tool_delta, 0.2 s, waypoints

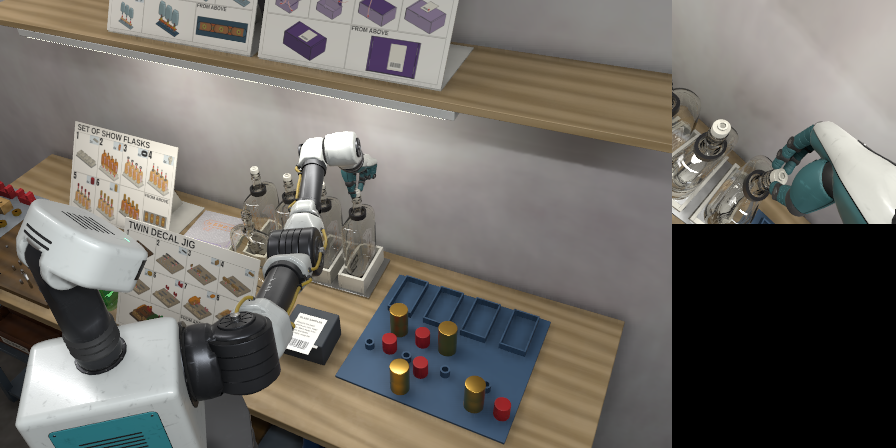R -33 1022 1332, 0 100 0, 30 0 95, 14, tips 15 31 124, 24 59 126, 6 61 125, -10 43 56, -22 42 51. Base. Camera 1328, -5 65 76, 100 8 0

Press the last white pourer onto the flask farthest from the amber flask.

R500500500500500500506t500496500i500504500m500504500r500500500l500500500 B500500500
